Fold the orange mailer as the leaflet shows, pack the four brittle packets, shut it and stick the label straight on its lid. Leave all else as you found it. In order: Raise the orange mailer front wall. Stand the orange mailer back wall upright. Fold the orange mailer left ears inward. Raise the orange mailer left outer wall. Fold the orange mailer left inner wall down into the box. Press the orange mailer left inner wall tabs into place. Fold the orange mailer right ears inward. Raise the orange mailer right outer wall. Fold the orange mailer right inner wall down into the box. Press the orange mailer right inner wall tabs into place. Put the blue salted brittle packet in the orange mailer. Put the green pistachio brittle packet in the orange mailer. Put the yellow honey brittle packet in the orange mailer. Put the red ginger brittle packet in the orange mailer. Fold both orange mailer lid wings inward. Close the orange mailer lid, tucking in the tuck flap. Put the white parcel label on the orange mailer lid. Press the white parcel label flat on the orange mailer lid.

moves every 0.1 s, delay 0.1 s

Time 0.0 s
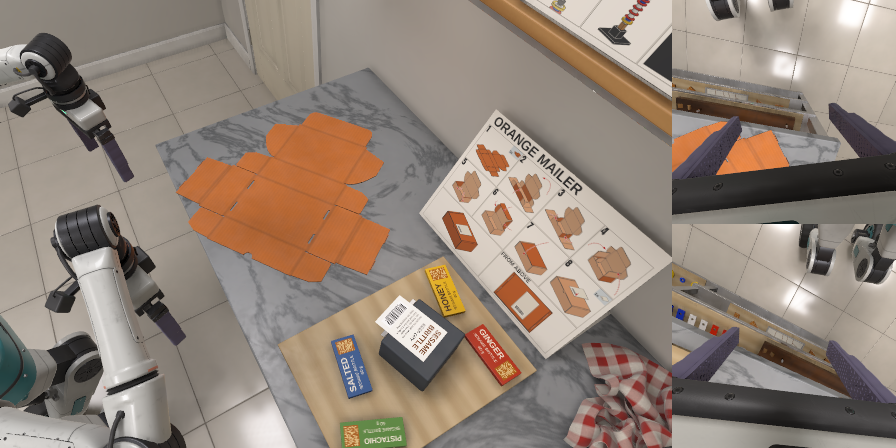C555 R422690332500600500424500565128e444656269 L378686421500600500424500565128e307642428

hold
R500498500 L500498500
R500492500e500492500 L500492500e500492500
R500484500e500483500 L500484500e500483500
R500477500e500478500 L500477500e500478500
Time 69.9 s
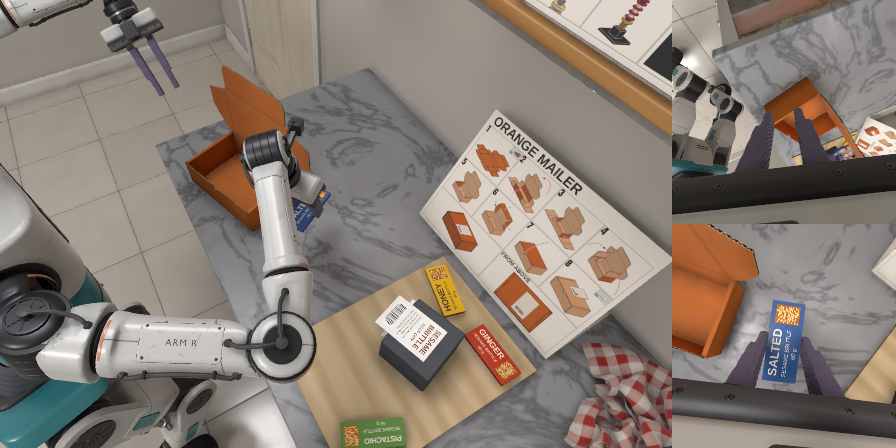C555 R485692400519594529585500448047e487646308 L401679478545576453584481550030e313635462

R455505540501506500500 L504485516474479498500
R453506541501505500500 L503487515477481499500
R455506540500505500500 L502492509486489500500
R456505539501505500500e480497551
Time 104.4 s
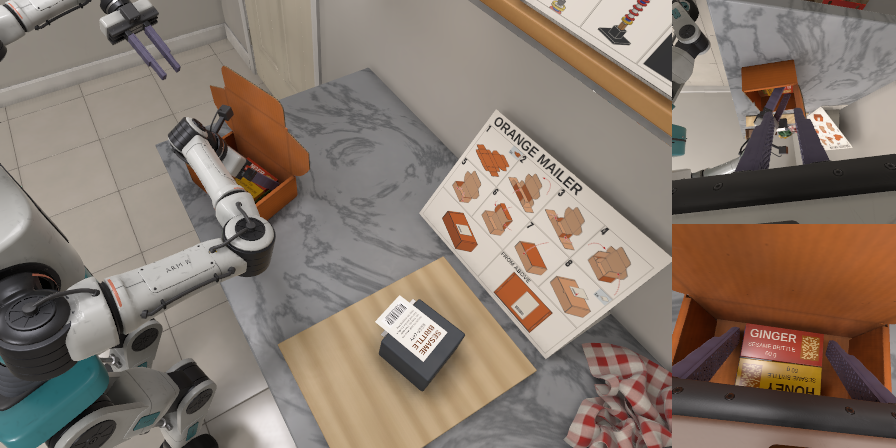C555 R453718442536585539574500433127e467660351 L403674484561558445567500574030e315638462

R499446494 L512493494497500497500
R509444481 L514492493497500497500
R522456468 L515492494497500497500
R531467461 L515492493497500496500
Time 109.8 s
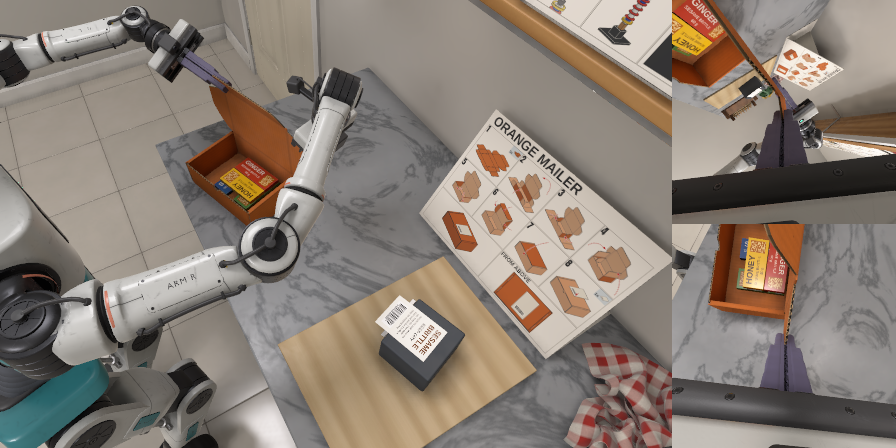C555 R489686420475594522567500574002e480641336 L443662455582521446555443561002e319652461

L496507495524501479500
L496508496524501478500
L497508497524501478500
L497509497524501479500
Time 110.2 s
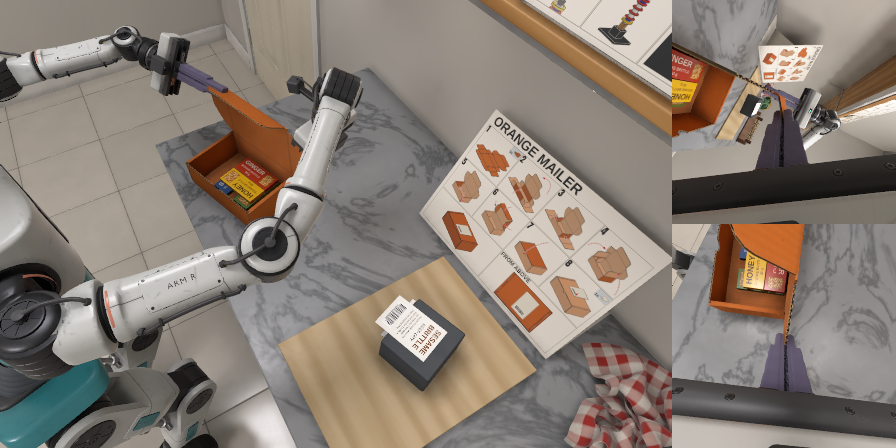C555 R489686419475594522567500574002e480641336 L441665453587511453530411534002e312661458

L498509498523501479500
L499510498523500479500
L500510499523500479500
L500509500522500481500
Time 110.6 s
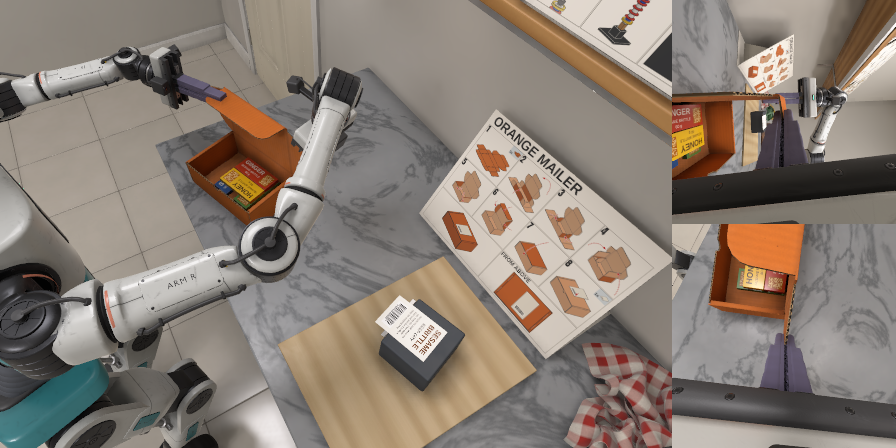C555 R489686420475594522567500574002e480641336 L441669453589499454499400499002e311672454

L501508500518500484500
L501507501515500487500
L501505501511500490500
L501504500506500495500
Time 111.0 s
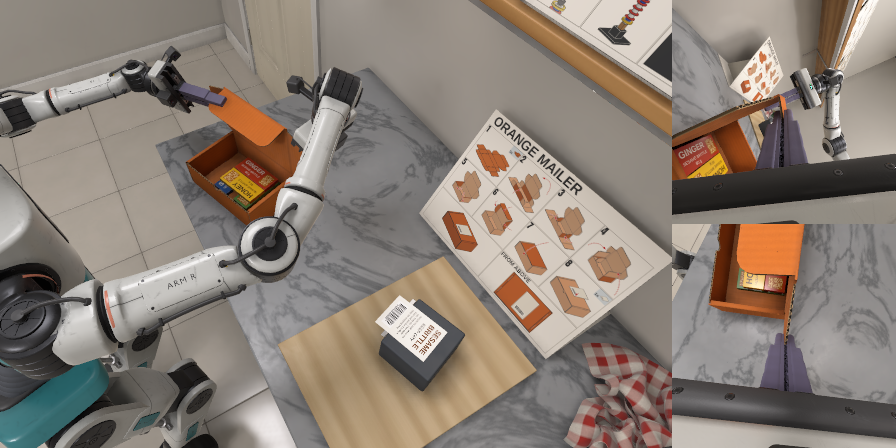C555 R489686420475594522567500574002e480641336 L441671453588491453478405476002e314679450

L500499499494500506500
L499495499482500517500
L500492499476501522500
L500491500474501524500
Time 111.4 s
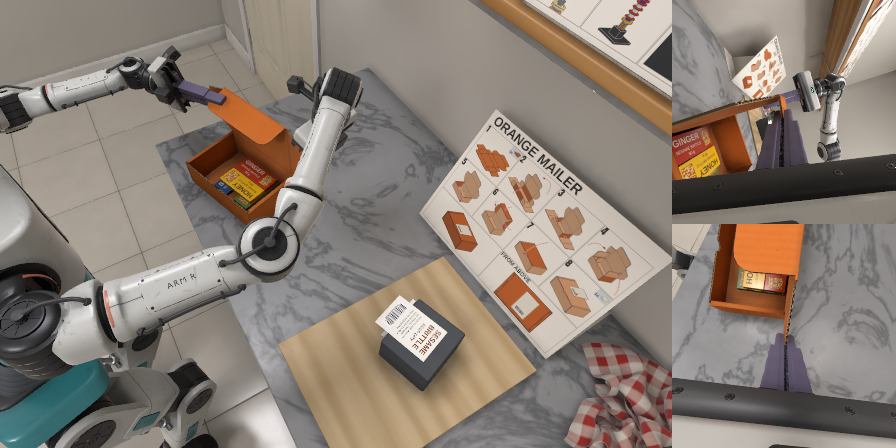C555 R489686419475594522567501574002e480641336 L441669453589499454498400498002e312673453

L501491501473500525500
L501492501475500523500
L501496501485500514500
L500499500
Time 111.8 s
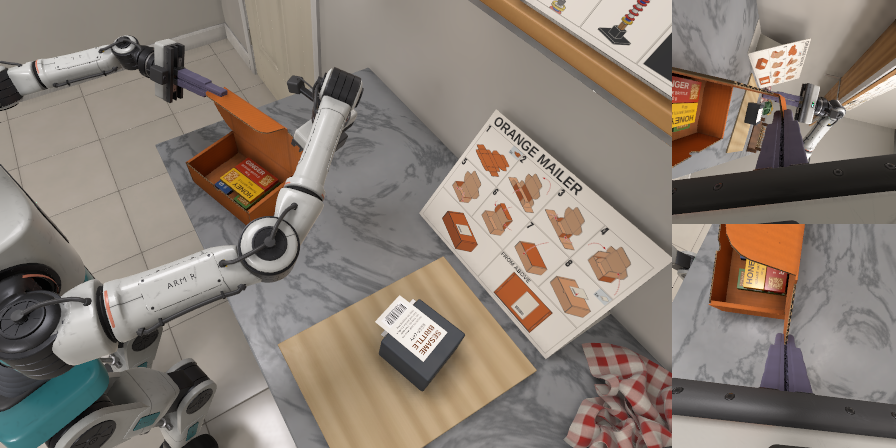C555 R489686419475594522567501574002e480641337 L441665453588511453527409531002e312662458

hold
hold
L500501500500501500538
hold
hold
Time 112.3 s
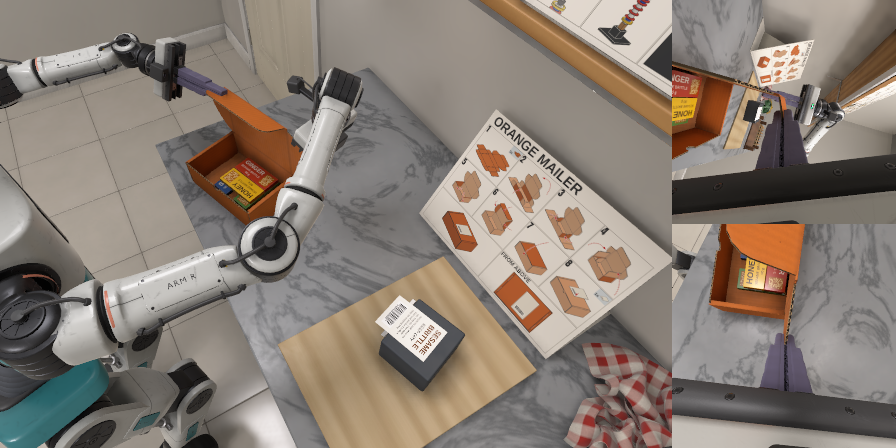C555 R489686419474594522567501574002e480641337 L441666453587511453528409531012e312662458

hold
hold
hold
L500499500
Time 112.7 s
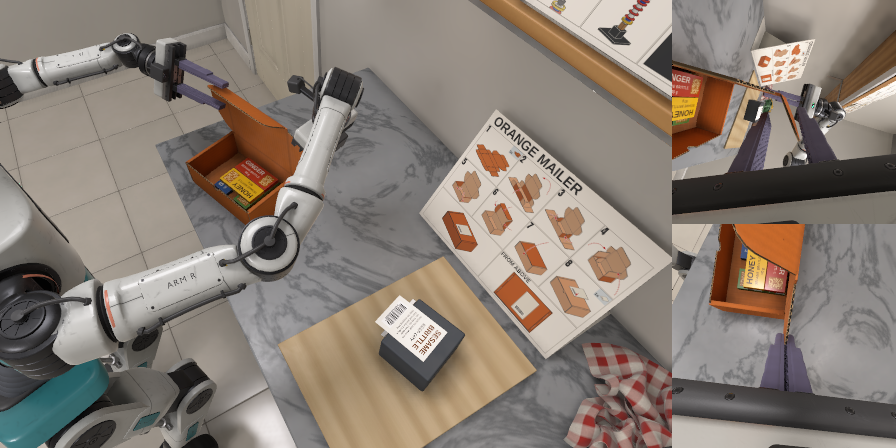C555 R489686419474594522567501574002e479640337 L441666453587511452528409531040e312662458

hold
L491498505498500502500
L476494515495500505500
L462489525490500509500
L456485532486501514500
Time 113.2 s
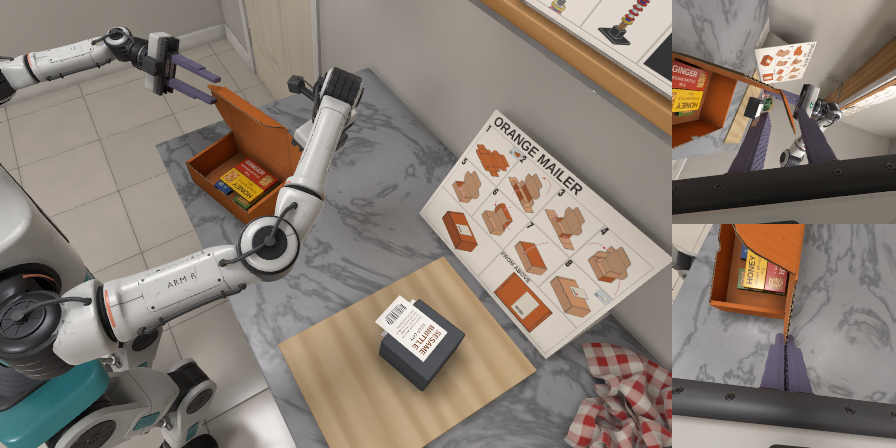C555 R489686419474594522567501574002e479640337 L431663459586513452535414538040e306659458

L463487528494507513500
L477493517511516507500
L489500507523522501500
L495503503528523497500
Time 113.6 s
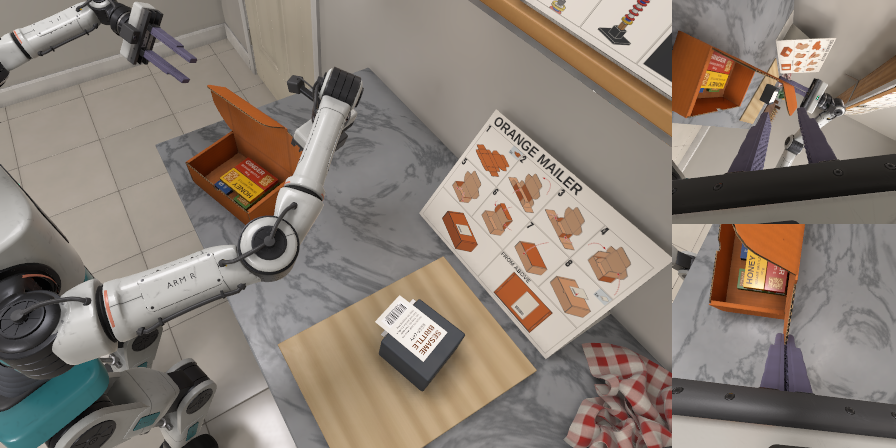C555 R489686419474594522567501574002e480641337 L420659468576526441550418527040e309652460

L498504502528522496500
L499505502527521496500
L500505503526521496500
L500505504527522495500
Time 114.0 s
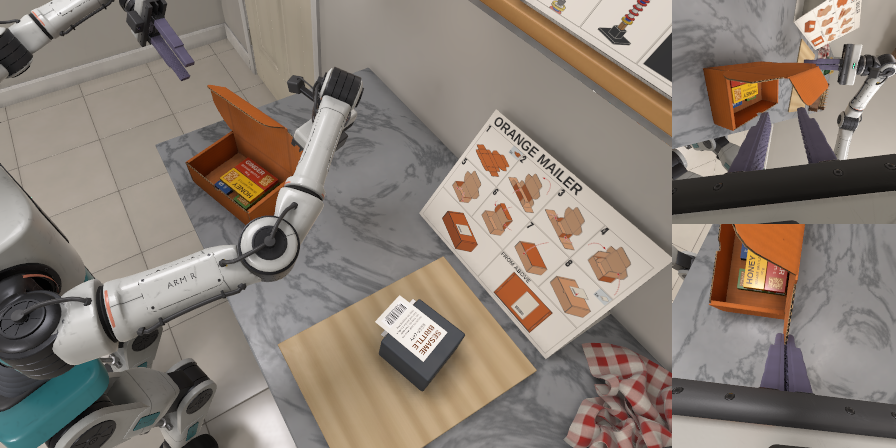C555 R489686419474594522567501574002e479641337 L419661469557549434545414475040e326644462

L500505504528522495500
L500506505528522495500
L501505506528522494500
L502505506528523494500
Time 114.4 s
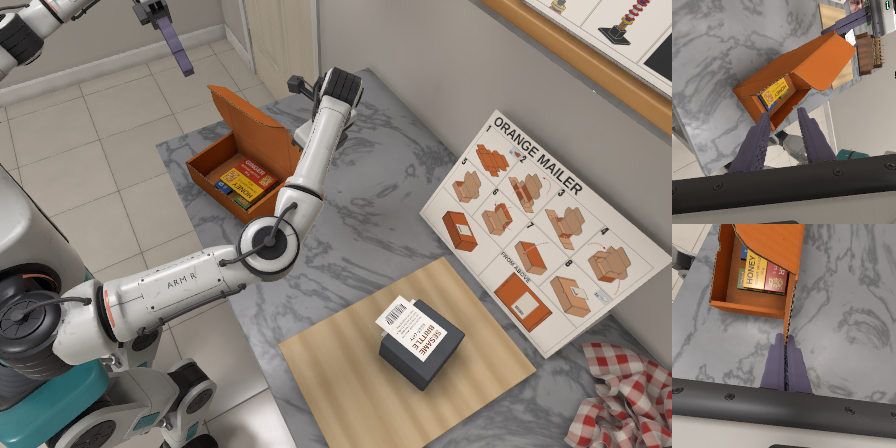C555 R489686419474594522567501574002e479640337 L419664471539574445518435426040e339634459

L502505506527522494500
L503505506525521494500
L503505506524522494500
L505505506524523494500e496492501
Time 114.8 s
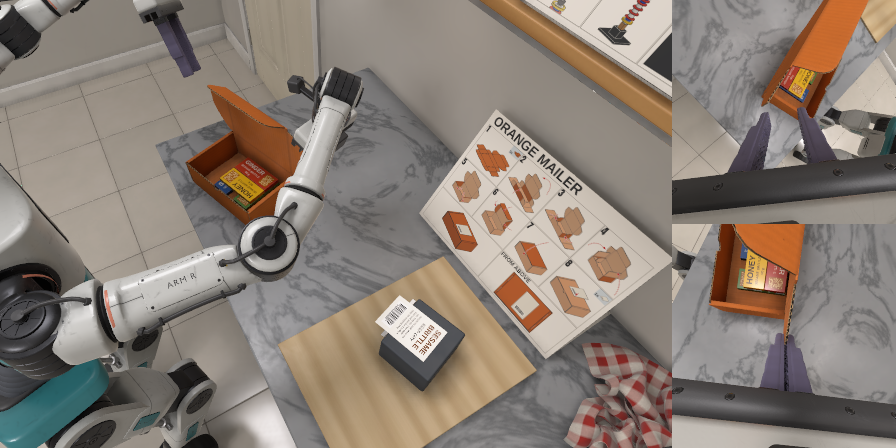C555 R489686419474594522567501574002e479641337 L420666474531589466484469406040e339630459

L508506505522526494500
L512508503519529494500
L516516499513528496500
L518525495506524498500
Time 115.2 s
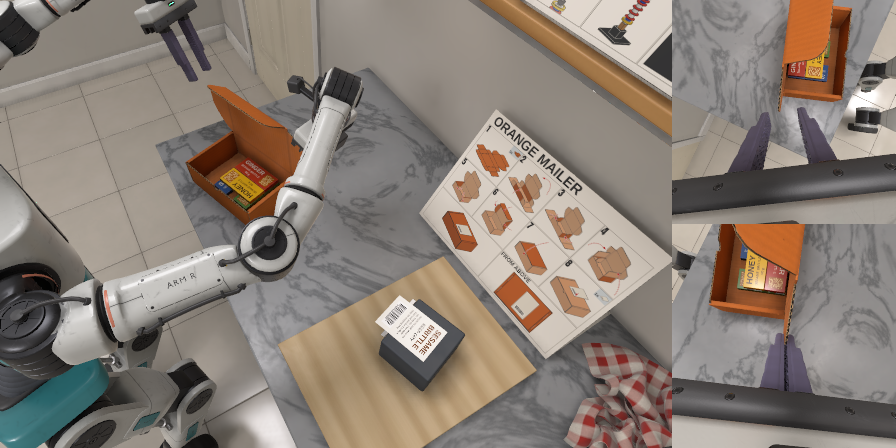C555 R489686419474594522567501574002e480640337 L425670475528594479445498416040e342629458

L517529492501517499500
L512529492500508500500
L507521495
L503510497
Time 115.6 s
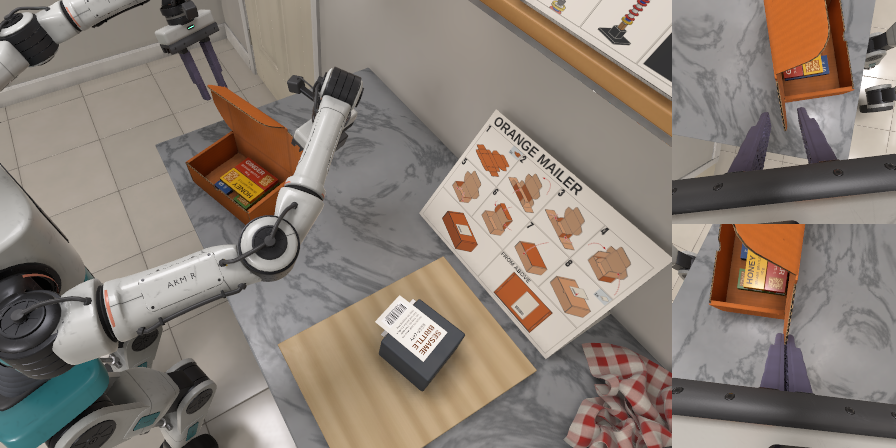C555 R489686419474594522567501574002e479640337 L431682472524594476432499426040e348634457

hold
hold
hold
L500500500500500500460
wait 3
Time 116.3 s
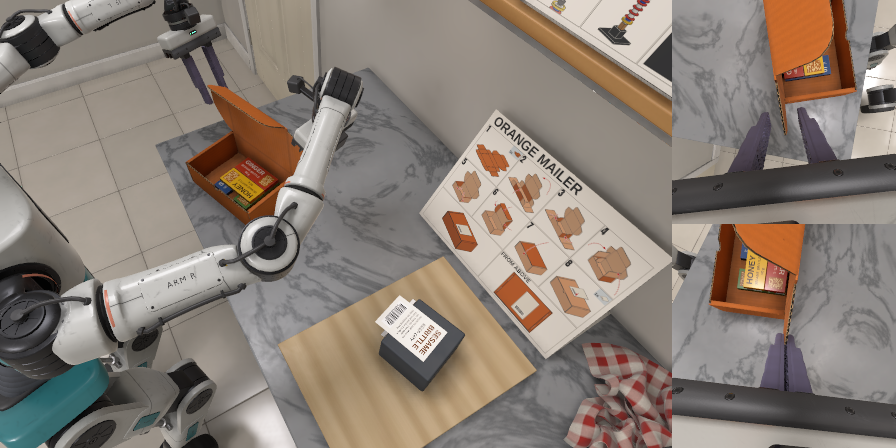C555 R489686419474594522567501574002e479640337 L431683472524594476433499426040e348634457

hold
hold
hold
hold
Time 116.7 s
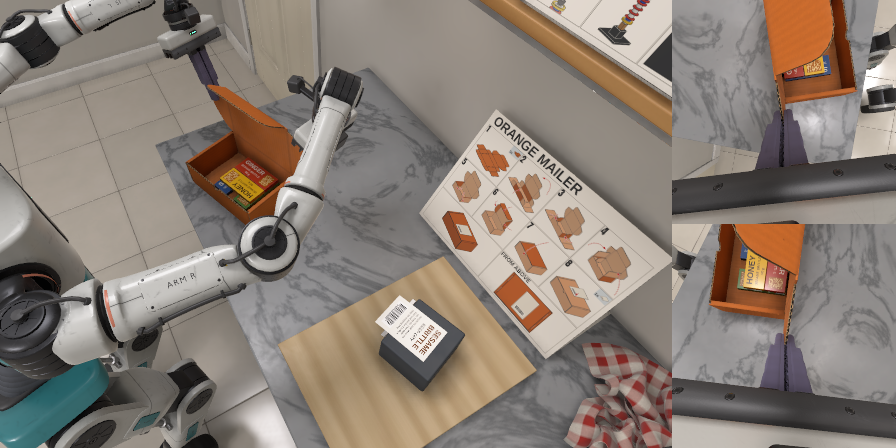C555 R489686419474594522567501574002e479640337 L431683472525594477433499426002e348634457

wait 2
R498500497500508500500 L498500498500492500500
R494500495500516500500 L496500495500484500500
R491499493500522500500 L495500492500478500500
R489499493500526500500 L495499491499474500500
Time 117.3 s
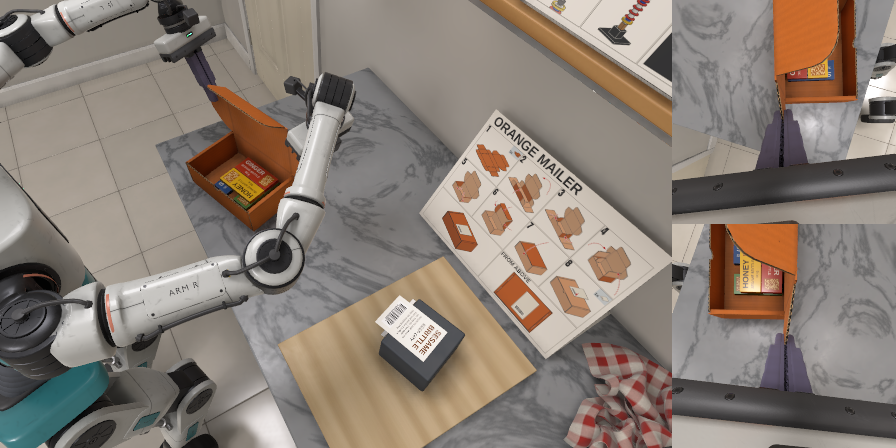C555 R487686418479594526578501562002e481642332 L430683471528594481446500416002e343635458

R487499493500528500500 L496499489499472500500
R486500494500529500500 L497499489499471501500
R485500496499530501500 L498499488499471501500
R486499499499529501500e501496497 L499500488499470501500
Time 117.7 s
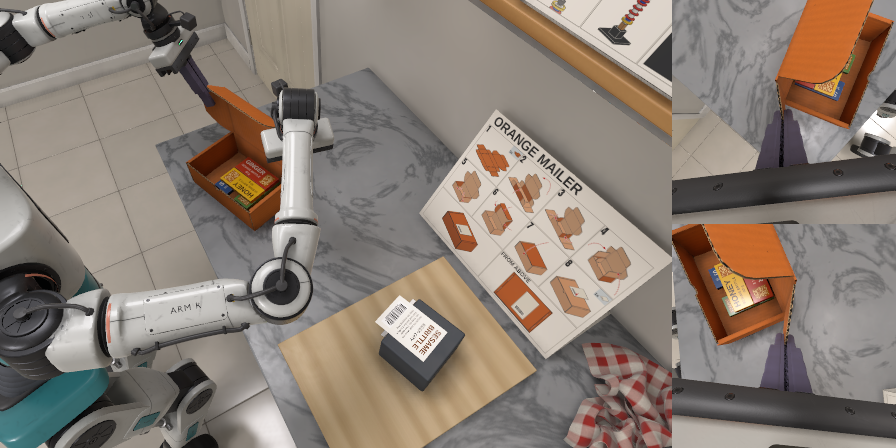C555 R481686415494594533598500518002e485644321 L428682466534594497491500400002e332635461

R490499503499526500500e500493502 L501500487499467500500
R495499508500524500500 L503499485499465500500e507489498
R497500510500523500500 L505500485499464501500
R497500512500522500500 L506500486499464500500
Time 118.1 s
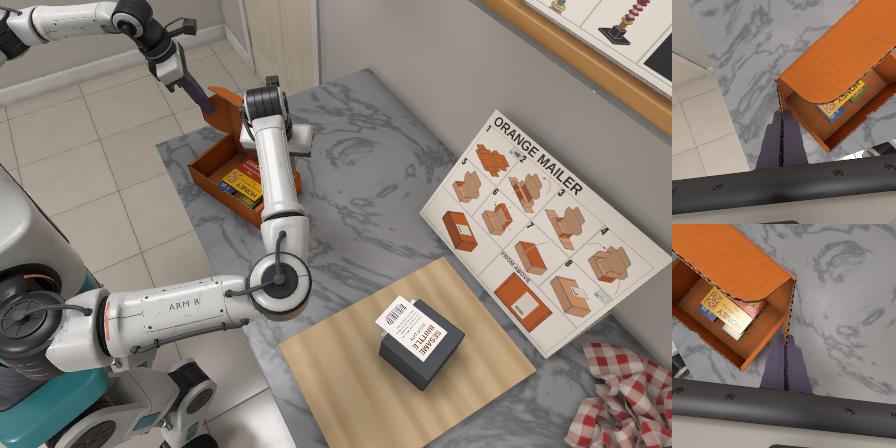C555 R478686418506594533598500480002e484641324 L429682460530594514543500409002e335631460

R497500513500521500500 L507500487499464500500
R498499513500520500500 L509499488500466500500
R499500512500517500500 L510500490500469500500
R500501512501513499500 L509500491501472499500
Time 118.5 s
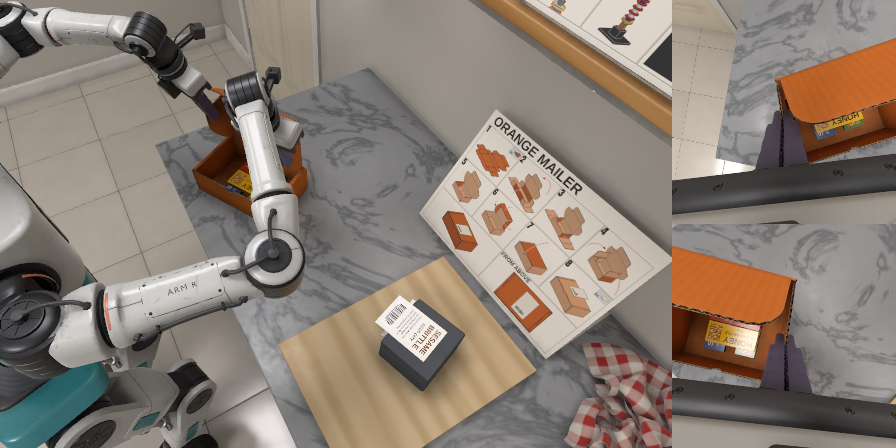C555 R477686423516594529588500452002e481640332 L433682454519594527582500442002e348627456

R502504507507506496500 L504503489506480495500
R504508501513498493500 L500506485512488492500
R505511496517494491500 L498509482517491491500
R506514496519494491500 L498512482519492491500
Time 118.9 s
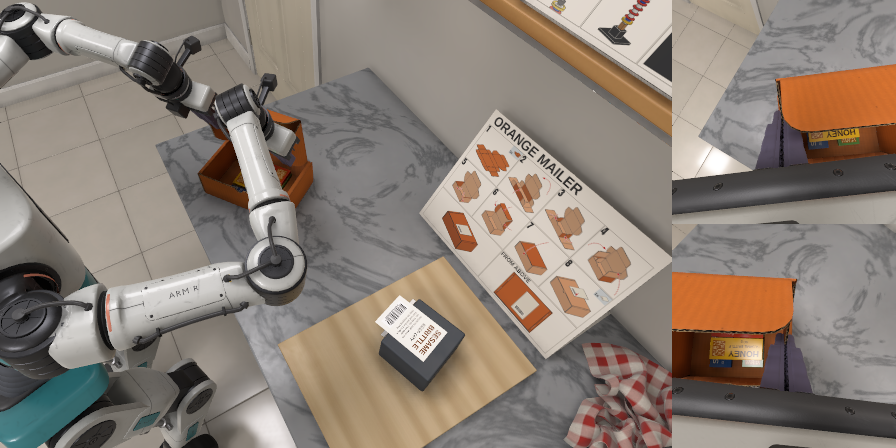C555 R478689425524586545587502451002e484645324 L433685449519586547593499463002e354627453

R507515497519494491500 L499514483519493491500
R507515497519494491500 L499515483519494492500
R505515496518496491500 L498515485518497492500e529499480
R502514495516497492500 L497515489517500494500e526488478
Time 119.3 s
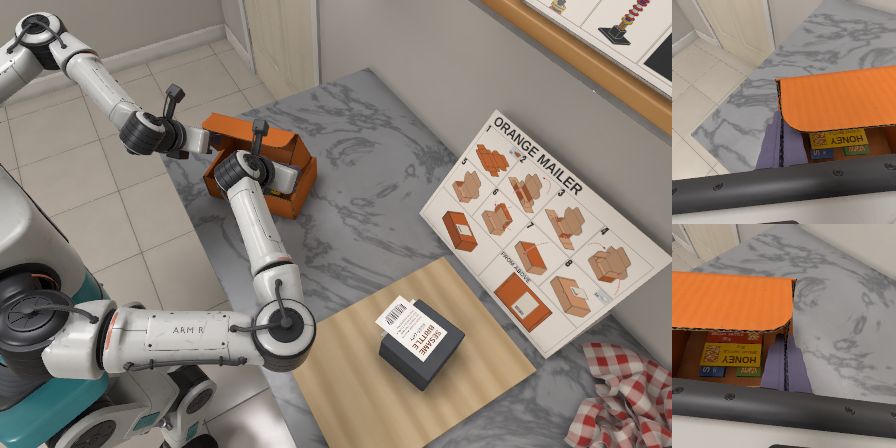C555 R480696423529564571592504460002e485655304 L433691442524564572595498470002e366628446

R501510496511498493500 L497511494512502496500e518489483
R501506498505498495500 L497508496508503498500e511494489
R501503500501498497500 L498504498503502500500
L499502499
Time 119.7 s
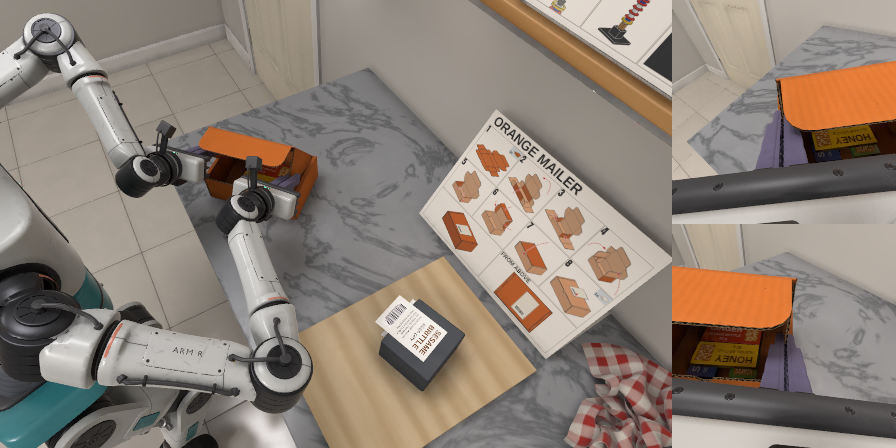C555 R480699422530552580593501464002e484660297 L432694440529553580594499467002e372624440

hold
hold
R500501500 L500502499499501499540
L500502499499500499540
L500501499499500500540
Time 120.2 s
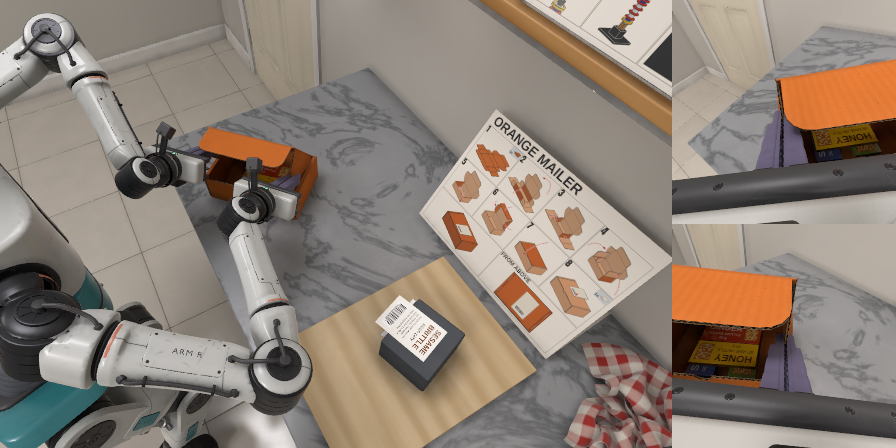C555 R480699422530552580593501464002e484660296 L432694440529553580594499466002e372624440

L500501499499501500540
L499501499499501500540
L499500501500500500540
L500500501500499500533
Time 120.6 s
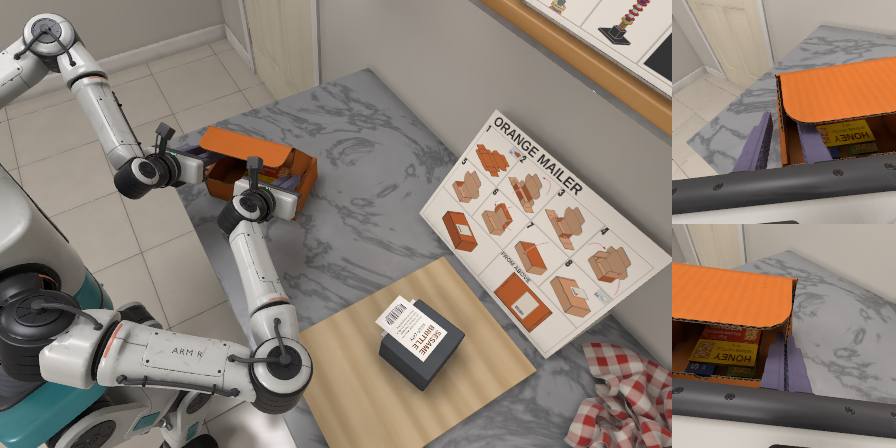C555 R480699422530554579593501464002e484660297 L431694440529553579594499466042e372624440

hold
hold
hold
hold
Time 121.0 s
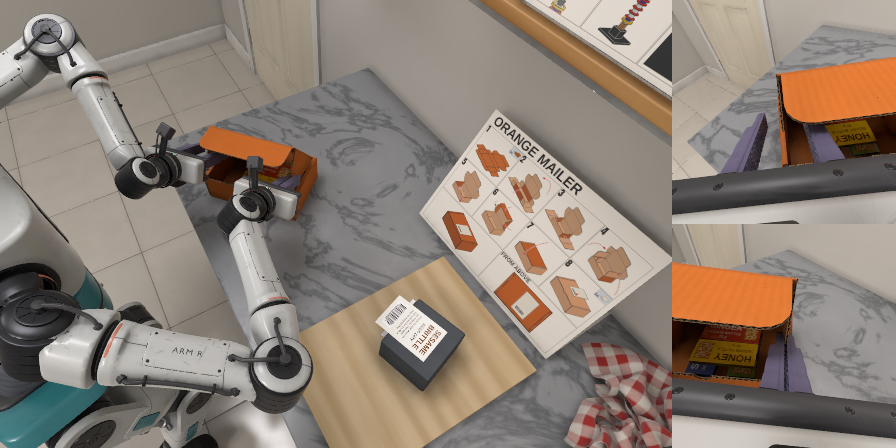C555 R480699422530554579593501464002e484660297 L432694440529553580594499467072e372625440

hold
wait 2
L497494492500501500500e503489494
L490484476e509470481
L477481475497502502500e498464488
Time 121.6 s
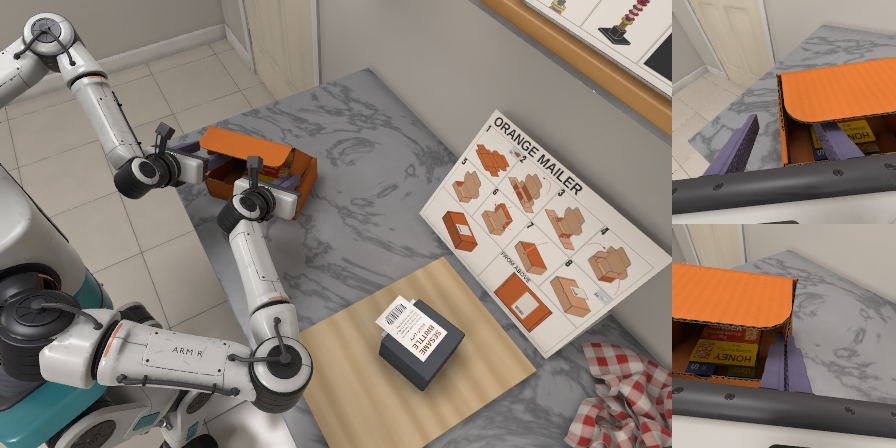C555 R480699422529554579593501464002e484660297 L431692437529553579594499466075e374618437

L463488493491502505500e473476514
L457492511487505507500e445487540
L461489520485512509500
L467485522484517509500
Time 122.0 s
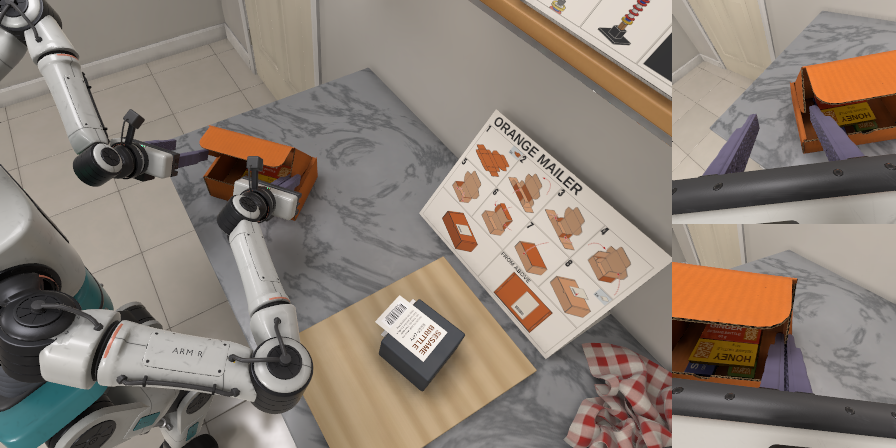C555 R480699422530553579593501464002e484660297 L415686435531566569591501459075e352610449

L483485517485523506500
L501486510487530502500
L516487505489533498500e432517508
L524488501491534495500e451518503
